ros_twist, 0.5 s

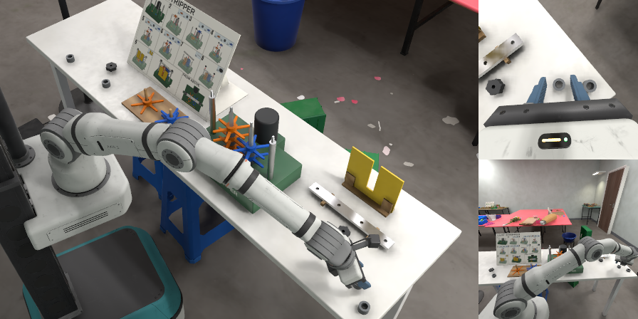R 560 -648 49, 51 -17 -84, -33 -94 0, 46. Base. Camera -46 -1087 1252, 33 57 -75, 87 -49 1

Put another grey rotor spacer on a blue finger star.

twist: {linear: {x: 0.000, y: 0.000, z: -0.041}, angular: {x: 0.00, y: 0.00, z: 0.00}}
gripper: {position: 0.046}
cmd_vel: {linear: {x: 0.000, y: 0.000}, angular: {z: 0.000}}
